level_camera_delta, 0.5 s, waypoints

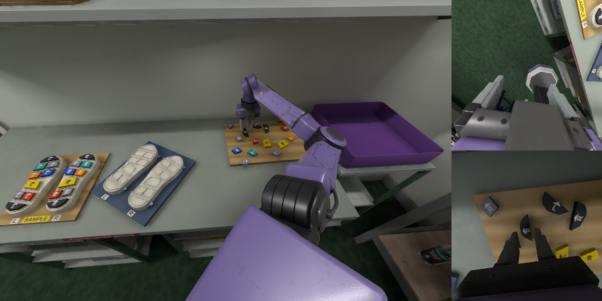R 99 522 613, 0 100 0, 98 0 18, 33. L -547 287 -93, 0 100 0, 59 0 81, 94. Base. Head -54 48. Camera 1418, 0 75 67, 100 0 0

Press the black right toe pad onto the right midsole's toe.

R498510501500500500500 L500500500 B500500500
